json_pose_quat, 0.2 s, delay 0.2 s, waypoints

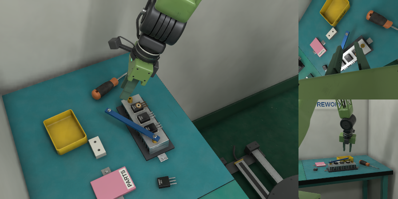R 797 -17 123, 41 19 -89, 18 -98 -13, 33. Base. Camera 625 533 769, 12 -64 -76, -99 -17 -1
{"arm": {"position": [0.797, -0.017, 0.123], "rotation": [0.083, -0.970, -0.074, -0.218], "gripper": 0.033}, "base": [0.000, 0.000, 0.000]}

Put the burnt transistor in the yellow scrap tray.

{"arm": {"position": [0.785, -0.022, 0.124], "rotation": [0.146, -0.933, -0.179, -0.277]}}
